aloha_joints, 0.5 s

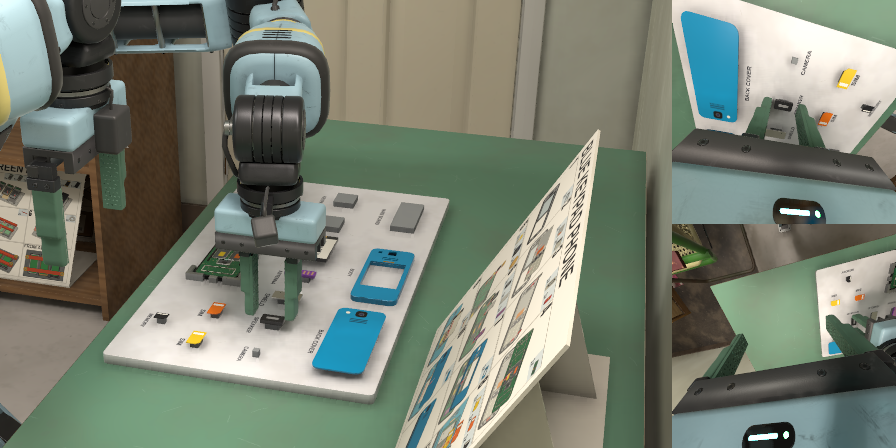R joints 150 48 -89 123 -62 98 -103, 388 -191 1018, 0 0 -100, 0 100 0, 110. L joints 129 12 -99 90 -84 83 -12, 503 0 843, 0 0 -100, -100 -1 0, 35. Torso joints 325. Base. Camera 832 -1027 1468, -22 87 -44, 97 25 1
[2.243, 0.209, -1.720, 1.576, -1.466, 1.443, -0.210, 0.32, 2.624, 0.841, -1.554, 2.149, -1.089, 1.705, -1.798, 1.00, 0.325, 0.000, 0.000, 0.000]

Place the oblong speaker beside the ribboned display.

[2.233, 0.209, -1.726, 1.576, -1.478, 1.433, -0.213, 0.32, 2.624, 0.841, -1.554, 2.149, -1.090, 1.705, -1.798, 1.00, 0.325, 0.000, 0.000, 0.000]
